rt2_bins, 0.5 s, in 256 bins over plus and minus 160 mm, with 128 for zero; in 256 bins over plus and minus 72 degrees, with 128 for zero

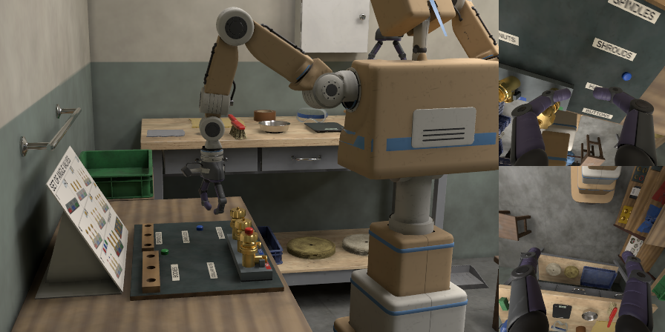R 393 -114 452, 0 0 -100, 0 100 0, 126, tips 0 -74 146, 0 74 147. L 84 576 98, 0 0 -100, 98 22 0, 31, tips 0 24 130, 0 -23 131. Base. Camera -1484 967 609, 93 -29 -23, -30 -95 1

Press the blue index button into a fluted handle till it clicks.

0 128 128 128 128 128 128 0 128 128 128 128 128 128 197 135 90 128 128 128 193 128 128 128 128 128 128 128 128 128
